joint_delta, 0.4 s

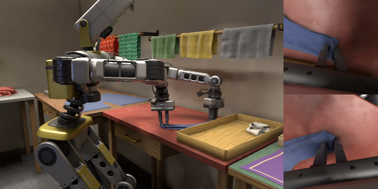R joints 87 -15 -106 77 -93 75 12, 355 149 775, 7 -1 -100, -99 15 -7, 19. L joints 79 20 -85 38 -94 84 -28, 598 222 775, -5 -5 -100, 72 69 -7, 16. Torso joints 323. Base. Camera 429 -950 1130, -16 97 -18, 99 16 -2

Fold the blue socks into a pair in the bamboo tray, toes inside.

R496503499489502498486489 L497506499518499497511492 B500500500
